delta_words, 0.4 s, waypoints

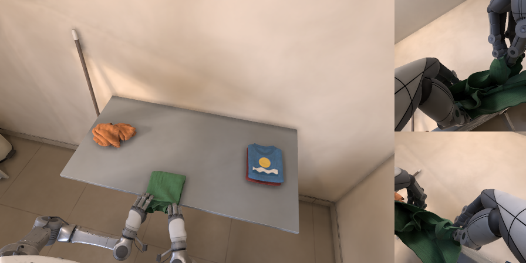R -100 1073 396, -14 47 87, -2 -88 47, 0, tips 18 47 133, 26 61 136, 6 60 136, -11 52 131. L -209 1089 445, 37 26 89, -10 97 -24, 30, tips 14 -26 135, 25 -72 136, 6 -71 136, -11 -72 131. Base. Camera 1104, 1 79 62, 100 -1 0

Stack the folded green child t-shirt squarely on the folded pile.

R right 0t501513495i497487495m500493496r500502500 L left 1 down 3 near 2 tipnear 1 close 14t501493500i500507500m500507500r500506500 B500500500
